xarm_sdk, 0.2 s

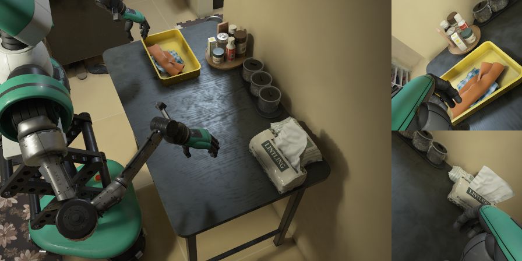R 465 -305 136, 1 -1 -100, 100 0 1, 56, tips 15 12 124, 21 82 126, 4 82 125, -13 82 122, -28 85 109. L 431 304 168, -6 1 -100, -100 -2 6, 35, tips 15 -22 125, 21 -71 125, 4 -71 125, -12 -72 121, -28 -74 109. Base. Camera 230 -949 1127, 20 58 -79, 93 -36 -2
right.set_servo_cartesian([465.3, -305.5, 136.3, 179.6, 0.5, 89.8])
right.set_gripper_position(492)
right.move_thumb(15.3, 11.6, 124.0)
right.move_index(21.1, 82.4, 125.6)
right.move_middle(4.4, 81.9, 125.0)
right.move_ring(-12.9, 82.5, 122.1)
right.move_little(-27.8, 85.0, 109.1)
left.set_servo_cartesian([431.3, 304.5, 167.7, 176.8, 0.6, -89.0])
left.set_gripper_position(306)
left.move_thumb(15.1, -21.9, 124.6)
left.move_index(21.1, -71.5, 125.4)
left.move_middle(4.0, -71.4, 125.3)
left.move_ring(-12.3, -71.9, 121.4)
left.move_little(-27.8, -73.6, 109.2)
base.move(0.0, 0.0, 0.0)

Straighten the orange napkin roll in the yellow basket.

right.set_servo_cartesian([465.4, -305.3, 136.4, 179.6, 0.5, 89.8])
right.set_gripper_position(490)
right.move_thumb(15.4, 11.3, 124.0)
right.move_index(21.1, 81.6, 125.6)
right.move_little(-28.3, 85.2, 108.7)
left.set_servo_cartesian([431.8, 304.7, 167.7, 176.6, 0.5, -89.0])
left.set_gripper_position(311)
left.move_thumb(15.2, -21.8, 123.9)
left.move_index(21.1, -72.4, 125.8)
left.move_middle(4.1, -71.5, 125.3)
left.move_ring(-12.2, -72.0, 121.4)
left.move_little(-28.0, -73.3, 109.2)
base.move(0.1, 0.1, 0.0)
